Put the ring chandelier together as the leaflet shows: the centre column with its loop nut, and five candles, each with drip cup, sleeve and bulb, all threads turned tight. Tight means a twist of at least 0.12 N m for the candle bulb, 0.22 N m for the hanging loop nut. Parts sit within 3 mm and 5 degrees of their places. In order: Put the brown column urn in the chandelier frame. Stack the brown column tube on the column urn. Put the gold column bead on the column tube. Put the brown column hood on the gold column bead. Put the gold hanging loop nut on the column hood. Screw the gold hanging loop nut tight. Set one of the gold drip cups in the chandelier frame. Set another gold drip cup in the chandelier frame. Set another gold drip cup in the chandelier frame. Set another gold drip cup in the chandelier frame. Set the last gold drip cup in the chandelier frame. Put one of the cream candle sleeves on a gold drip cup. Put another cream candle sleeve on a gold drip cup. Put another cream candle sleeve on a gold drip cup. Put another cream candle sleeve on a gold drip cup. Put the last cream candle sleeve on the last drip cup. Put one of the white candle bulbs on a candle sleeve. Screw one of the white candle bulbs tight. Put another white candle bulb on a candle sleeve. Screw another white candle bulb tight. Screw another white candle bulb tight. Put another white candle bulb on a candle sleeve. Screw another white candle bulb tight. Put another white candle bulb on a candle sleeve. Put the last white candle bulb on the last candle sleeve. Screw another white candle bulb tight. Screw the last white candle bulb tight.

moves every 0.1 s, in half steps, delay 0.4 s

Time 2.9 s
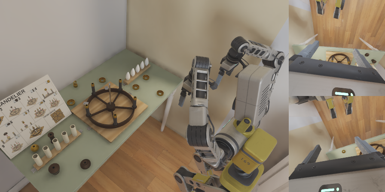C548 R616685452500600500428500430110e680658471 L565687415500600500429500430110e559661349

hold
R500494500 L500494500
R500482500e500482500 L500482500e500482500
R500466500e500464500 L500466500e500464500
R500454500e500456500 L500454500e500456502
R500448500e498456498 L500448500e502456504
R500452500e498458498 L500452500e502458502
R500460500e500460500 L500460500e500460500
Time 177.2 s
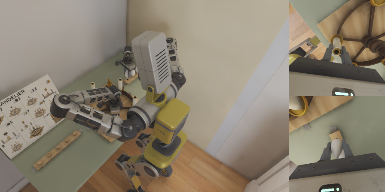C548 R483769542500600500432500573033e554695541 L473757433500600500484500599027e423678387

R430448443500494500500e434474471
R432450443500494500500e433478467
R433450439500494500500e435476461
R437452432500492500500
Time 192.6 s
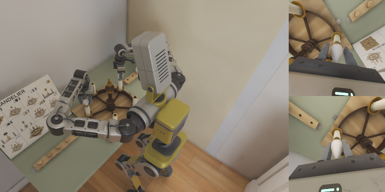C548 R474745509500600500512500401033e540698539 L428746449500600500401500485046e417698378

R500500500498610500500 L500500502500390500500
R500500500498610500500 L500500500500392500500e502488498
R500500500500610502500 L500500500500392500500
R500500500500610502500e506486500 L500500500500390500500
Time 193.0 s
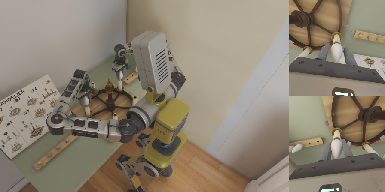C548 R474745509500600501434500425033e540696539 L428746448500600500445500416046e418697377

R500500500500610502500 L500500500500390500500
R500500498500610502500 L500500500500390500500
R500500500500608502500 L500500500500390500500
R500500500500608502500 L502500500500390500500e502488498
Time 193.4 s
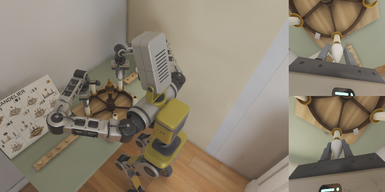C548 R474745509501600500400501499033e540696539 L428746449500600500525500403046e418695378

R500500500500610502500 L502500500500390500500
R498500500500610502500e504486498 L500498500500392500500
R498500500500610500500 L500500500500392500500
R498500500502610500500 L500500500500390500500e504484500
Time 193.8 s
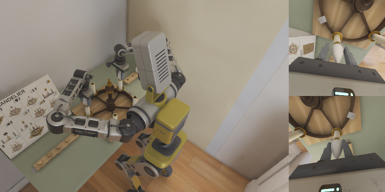C548 R474745509501600500432501573033e540693538 L428746449500600500589500454046e418694377

R498500500502610502500 L500500500500390500500
R498500500500610500500 L500500500500390500500
R498500500500610500500e500486496 L498500500500390500500
R498500500500610500500 L500500500500390500500
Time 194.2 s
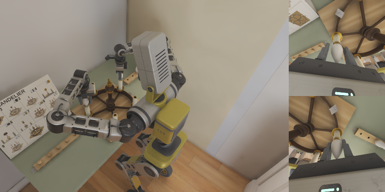C548 R474745509500600500509500600033e541691538 L428746449501600500594499535046e418692377

R498500500500608500500 L500500500498392500500
R498500500500608500500 L500500500498392500500
R498500500500610500500 L500500500500390500500e504484500
R500500500500610500500 L500502500500390500500
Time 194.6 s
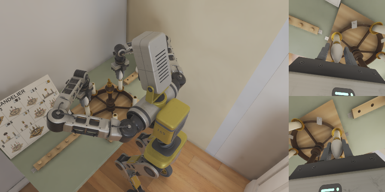C548 R474745509500600500580500559033e541689537 L428746449500600500536499593046e419689377

R500500502500610500500e500482494 L498500500500390500500
R500500500500604500500 L498500500500396500500
R500500500500574500500 L500500500500428500500
R498500502500540500500 L500500500500462500500
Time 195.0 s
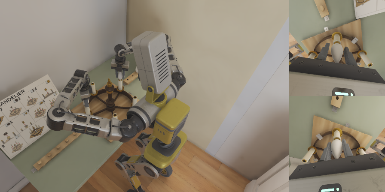C548 R474746509500600500598500481033e541687537 L428746449500600500455500589046e420687377

R498498502500524500500 L500500500500476500500
R500498502500520500500 L500500500500478500500
R500500500500520500500e499480492 L502500502500480500500e506484502
R500500494500518500500e496434470 L506502504500482498500e525436512
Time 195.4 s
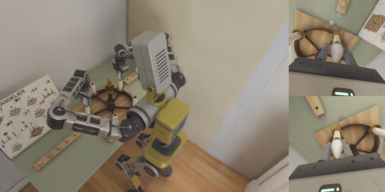C548 R474746509500600500566500425033e541684536 L428746449500600500411500545046e420685377

R500500498500520500500e492400448 L502502500500480498500e547398519
R500500500498522500500e490406443 L496498496500478500500e552404520
R500500500500522500500e488428447 L496498496500478500500e548428523
R500500500500522500500e486444451 L498498500500478500500e544444523
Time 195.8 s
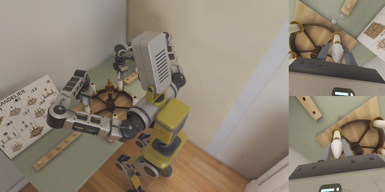C548 R474746509500600500554500416033e541682535 L429746449500600500404500530046e421683377

R500500502500514500500 L498498500500486502500
hold
hold
hold
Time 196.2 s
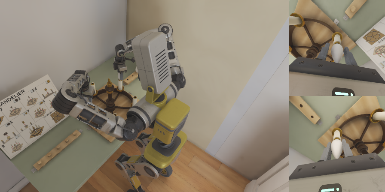C548 R474746509500600500539500408033e540663524 L428746449501600500401501513046e431664382

R500500500500500498513 L500500500500500500460
L500500500500500500460
R500500500500500500500 L500500500500500500490
L500500500500500500490
R500498500500496500500 L500500502500506500490
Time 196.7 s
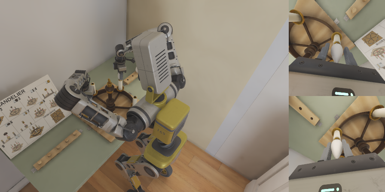C548 R474746509499600500535500406033e539659521 L428746449500600500400500509046e434660384

R500500500500458500500e502506506 L500502502500542500500
R500500500500414500500e506526526 L500502502500584498500
R500500500500394500500e511552545 L500502502500606498500e462550479
R500502502500392500500e509558545 L500502500500610500500e458560477
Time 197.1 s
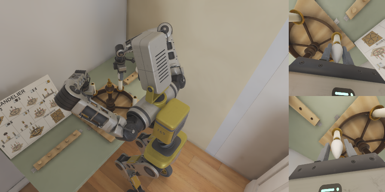C548 R474746509500600500535500406046e539659521 L428746449500600500400500509033e434660384

R500502502502392500500 L500502500500610498500
R500500500502392500500 L500502500500612498500
R500500500500390500500 L500502500500610500500
R500500500500390500500 L500502500500610500500
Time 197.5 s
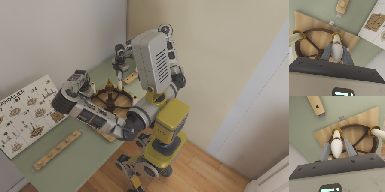C548 R474745509500600500578500438046e540665526 L428746449500600500419500558033e430665381

R500500500500390500500 L500502500500610500500
R500500500500390500500e500516506 L500502500500610500500e494516498
R500500500500392500500 L500502500500610500500
R500500500500392500500 L500502500500608500500
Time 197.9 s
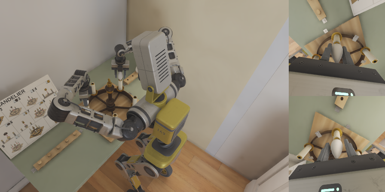C548 R474745509500600500599500516046e541673531 L428746449500600500489500599033e425673379

R500502500502390500500 L500502500500608500500
R500500500502390500500e498512506 L500502498500610500500e494512498
R500500500500390500500 L500502498500610500500
R500500500500390500500 L500502498500610500500
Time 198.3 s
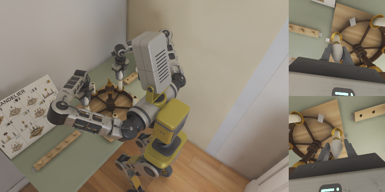C548 R474745509500600500555500584046e542677533 L428746449500600500567500574033e423678378

R500500500500390500500 L500502498500610500500
R498500498500392500500e498510502 L500502500500610500500e496512500
R500500500500392498500 L498502500500610500500
R500500500502390500500 L498502500500610500500
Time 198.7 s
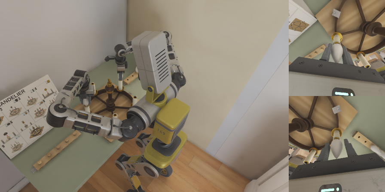C548 R474745509500600500474500597046e541681535 L428746449500600500600500500033e421681377

R498500500500390500500 L498502500500610500500
R500500500500390500500e498510502 L498502500500608500500e498508498
R500500500500390500500 L498502500500608500500
R500500500500390500500 L498502500500610500500
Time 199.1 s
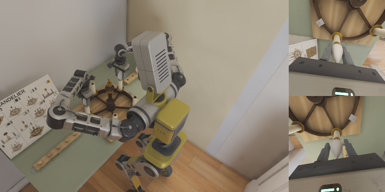C548 R475745509500600500411500546046e541684536 L428746449500600500567500426033e420685377

R498502500500392500500e498510502 L498502500502610500500
R498502500502392500500 L498502500502610500500e498508498
R500500500502390500500 L498502500500610500500
R500500498500392498500 L498502502500606500500
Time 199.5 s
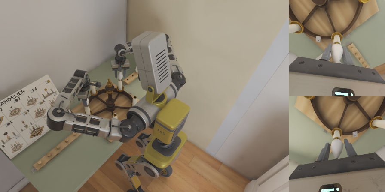C548 R475745509500600500407500464046e541687537 L428746449500600500490500400033e420687377

R500500500500418500500 L500502502502582500500
R500500500500448500500 L500502502502554500500
R500500500500460500500 L500502502500540500500
R498502500500462500500 L500502502500536500500e500498500
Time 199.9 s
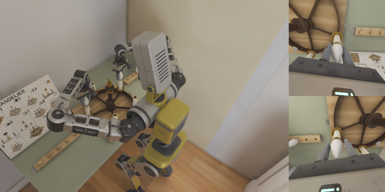C548 R474745509500600500464500407046e541689537 L428746449500600500419500441033e419690377

R500502500500464500500 L500502502500536500500
R500500500500468500500e496522504 L500502502500536500500e494544502
R500500502500480500500 L500502500500522500500e490558501
R500500502e500510502
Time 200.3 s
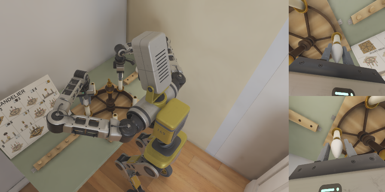C548 R474745509500600500512500401046e541691538 L428746449500600500401500485033e418692377

Re498506500
hold
hold
R500500500502500500460 L500502502500500500513
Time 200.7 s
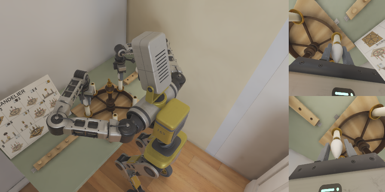C548 R474746509500600500534500406046e541694538 L428746449500600500400500509033e417698378

R500500500502500500460
R500500500500500500460
R500500500500500500490
R500500500500508500490 L500500500500492500500
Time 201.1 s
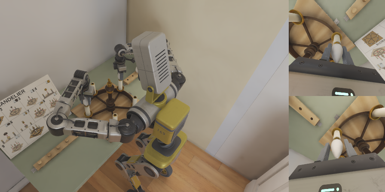C548 R474745509500600500535500406046e540695539 L428746449500600500400500509033e417699378

R500502500500546500490 L500500500500454500500
R500502500498588500500 L500500500500412500500
R500502500498606500500 L500498500500394500500e502488498
R500502500498608500500e500490498 L500500500500390500500
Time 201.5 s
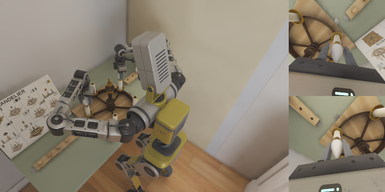C548 R474745509500600500535500406033e540695539 L428747449500600500400500509046e417699378

R500502500498610500500 L500500500500390500500
R500502500498610500500 L500500500500390500500
R500502500498610502500e502490498 L500500500500390500500
R500502500500610502500 L500500500502390500500
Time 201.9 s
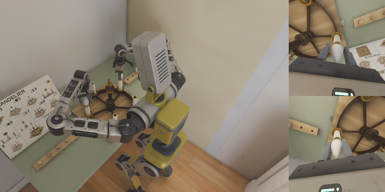C548 R474745509500600500480500402033e540695538 L428747449500600500410500455046e417698378

R498502500500610502500 L500500500500390500500
R498502500498610502500 L500500500500390500500
R500502500498610502500e504488498 L500500500500392500500e502488498
R500502500500610502500 L500500500500392500500
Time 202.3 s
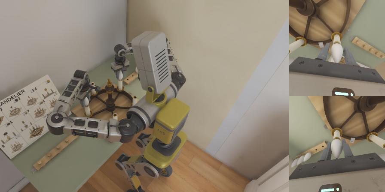C548 R474746509500600500414501449033e540692538 L428747449500600500474500404046e418696378

R500502500500608502500 L500500502500390500500
R500502500500610502500 L500500502500390500500
R500502500500610502500e502486496 L500500500500390500500e502488498
R500502500502610502500 L500500500500390500500
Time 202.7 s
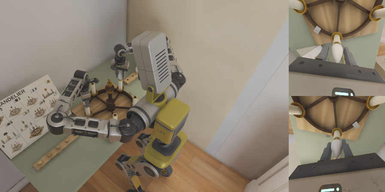C548 R474746509501600500405501530033e541690538 L428747449500600500554500416046e418695377

R500502500502610500500 L500500500500390500500
R500502500502610500500 L500500500500390500500
R500502500502608500500e500484496 L500498500500390500500e504486498
R500502500500608500500 L500500500500392500500
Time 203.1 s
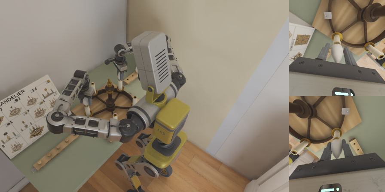C548 R474746509500600499458501591033e541688537 L428747449500600500599500484046e418693377

R500502500500610500500 L500500500500392500500
R500502500500610500500 L500500500500390500500
R500502500500610500500e497482492 L500500500500390500500e504486500
R500502500500610500500 L500500500500390500500
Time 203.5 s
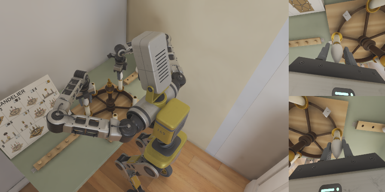C548 R474746509500600500540500592033e541685536 L428746449500600500578500563046e419691377

R500502500500610500500 L500500500500390500500
R500502500500610500500 L500500500500390498500
R500502500500610500500e499482492 L500500500500390498500e504484502
R500502500498604500500 L498500500498398500500
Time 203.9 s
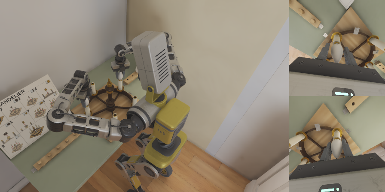C548 R474746509500600500595500532033e541682535 L428747449500600500506500600046e419688377

R500502500498572500500 L500500500498428500500
R500502500500538500500 L500500500500460500500
R500502500500524500500 L500500500500476500500
R500502500500522500500 L500500500500480500500
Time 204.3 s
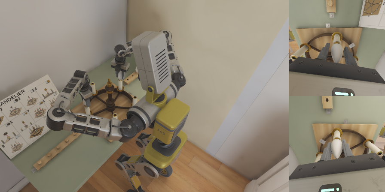C548 R474746509500600500587500451033e541679534 L428747449500600500429500571046e420686377

R500502500500520500500e498490494 L502500502500480500500e506484502
R500502498500520500500e497472484 L506502504500482498500e525438512
R500502498498520500500e492450471 L502500500500480500500e548398521
R500504496498520500500e487432455 L496498498500478502500e552404522
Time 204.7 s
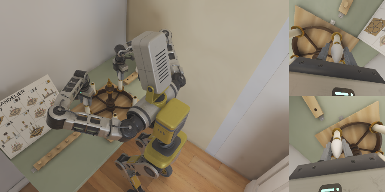C548 R474746509500600500562500421033e541677533 L428746449500600500408500538046e420684377

R500502498500520500500e484430447 L496498498500478500500e548428523
R500502498500520498500e484444449 L498500498500480500500e544444525
R500502500500514498500e488468467 L498500500500486500500e529466516
hold
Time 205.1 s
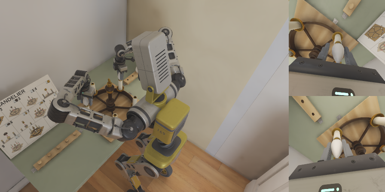C548 R474746509500600500548500412033e541671530 L429747449500600500403500524046e426672380

L498500500
L500500500500500500500
R500502500500500500513 L500500500500500500460
L500500500500500500460
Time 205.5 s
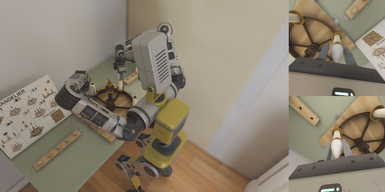C548 R474746509500600500535500406033e538659520 L428747449500600500400500509046e435659385

L500500500500500500466
hold
R498500500500496500500 L500500500500504500500
R500500500500462500500 L500500500500536500500
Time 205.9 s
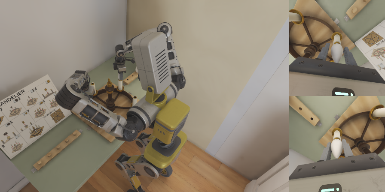C548 R474746509500600500534500406046e538659520 L428747449500600500400500509034e435659385

R500500498500418500500 L500500500500580500500
R500500498500396500500e511550545 L500500500500602500500e460550477
R500500500500392500500e512562549 L500500500500606500500e456560475
R500500504500390500500 L500500500502606500500
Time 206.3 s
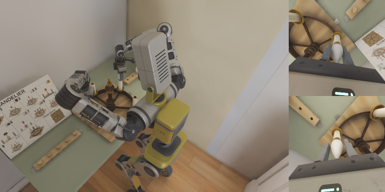C548 R474746509500600500536500407046e538659520 L428747449500600500400500510033e435659384

R500500502502390500500 L500500500502608500500
R500500500502392500500 L500500500500608500500
R500500498500390500500 L500500500500606500500
R500500500500390500500 L500500500500606500500
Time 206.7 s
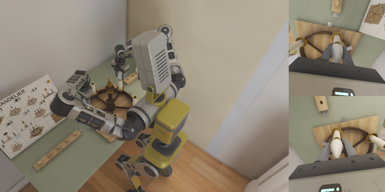C548 R474746509500600500588500453046e540668528 L428747449500600499430500571033e428668381

R500500500500390500500e501516508 L500500500500608500500e492516497
R500500500500390500500 L500500500500608498500
R500500500500392500500 L500500500500608498500
R500502500500392500500 L500500500500608500500e494514496
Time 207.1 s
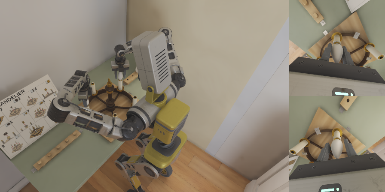C548 R474746509500600500594500534046e541674532 L428747449500600500504500600033e425674379

R500500498500390500500 L500500500500606500500
R500500500502390500500e500512504 L500500500500606500500
R500500500500390500500 L500500500500608500500
R500500500500390500500 L500500500500608500500e496512498
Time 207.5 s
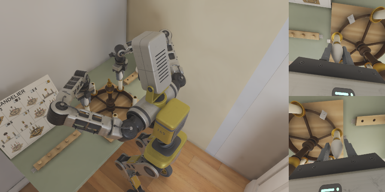C548 R474746509500600500538500593046e541678534 L428747449500600500576500565033e423679378

R500500500500392500500 L500500500500606498500
R500500500500392500500 L500500500500608500500
R500500500500390500500e498510504 L500500500500608500500e496512498
R500500500500390500500 L500500500500606498500
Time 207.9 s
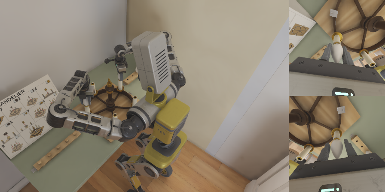C548 R474746509500600500456500590046e541682535 L428747449500600500599500488033e421682378

R500500500502390500500 L500502500500606500500
R500502500502390500500e498510502 L500502500500608500500e498510500
R500502500500390500500 L500502500500608500500
R500500500500390500500 L500502500500608500500
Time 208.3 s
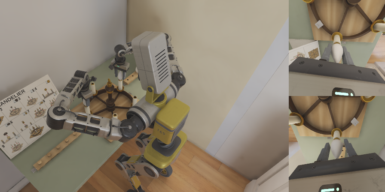C548 R474746509500600500404500528046e541685536 L428747449500600500559500420033e420685377

R500498500500392500500 L500502500500608500500
R500500500500392498500e498506502 L500502500500608500500e498506500
R500500500502392500500 L500502500500606500500
R500500500502406500500 L500502500500592500500
